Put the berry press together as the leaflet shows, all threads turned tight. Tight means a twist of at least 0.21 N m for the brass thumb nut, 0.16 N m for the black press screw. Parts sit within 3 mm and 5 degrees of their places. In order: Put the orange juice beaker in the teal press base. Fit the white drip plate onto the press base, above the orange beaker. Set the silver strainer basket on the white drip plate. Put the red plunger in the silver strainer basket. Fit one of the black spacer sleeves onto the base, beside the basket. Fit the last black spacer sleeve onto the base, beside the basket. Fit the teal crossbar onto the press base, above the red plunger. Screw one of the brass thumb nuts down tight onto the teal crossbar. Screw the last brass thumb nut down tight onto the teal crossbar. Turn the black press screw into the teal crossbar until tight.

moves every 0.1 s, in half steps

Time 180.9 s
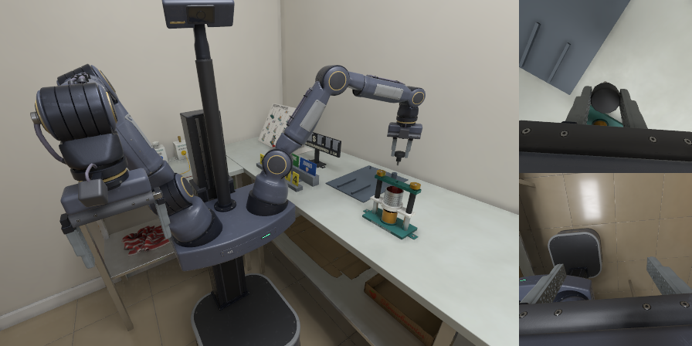C526 R439573331500600500414500448110e398513398 L632602478500600500591500458037e556523471

L434454386500418500500
L434452386500418500500
L437454386498418501500
L437454386498418501500
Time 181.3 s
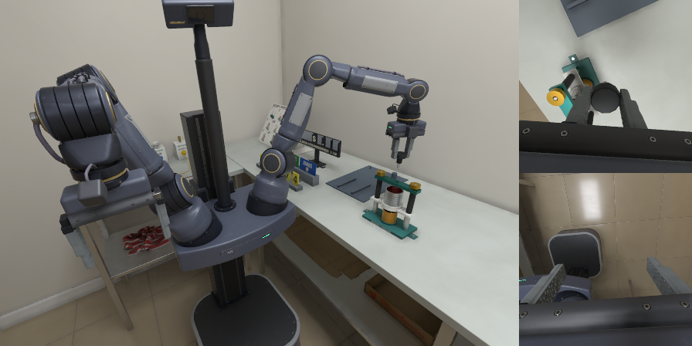C526 R439573331500600500414500448110e398513398 L619592453501600500599499515037e544516471

L439460394498424501500
L445470405500432500500
L465496439500456500500
L486518476498480501500
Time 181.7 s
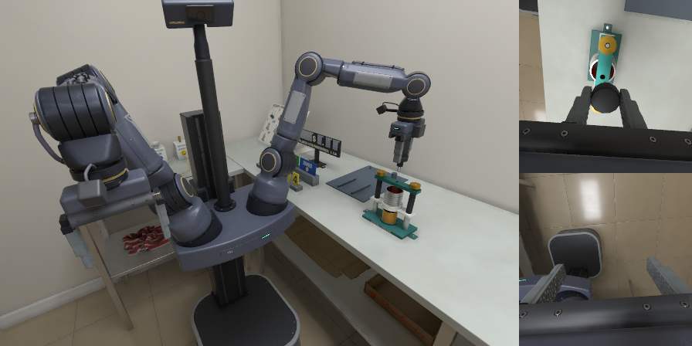C526 R439573331500600500414500448110e398513398 L608587434501600501582499557037e541515472

L496520498498494501500
hold
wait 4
L499500503
hold
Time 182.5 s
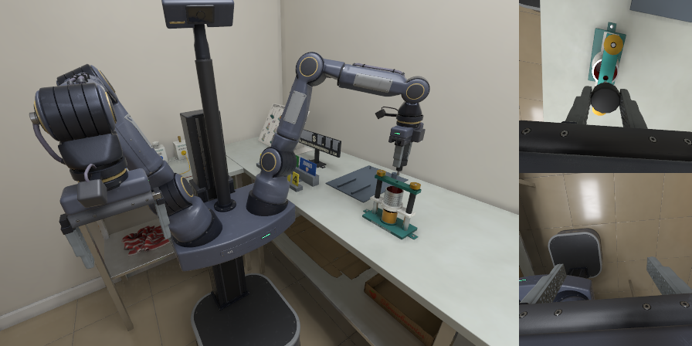C526 R439573331500600500414500448110e398513398 L608590434500600500580500559037e541515471

hold
hold
L499508503
L499518503
L498522501
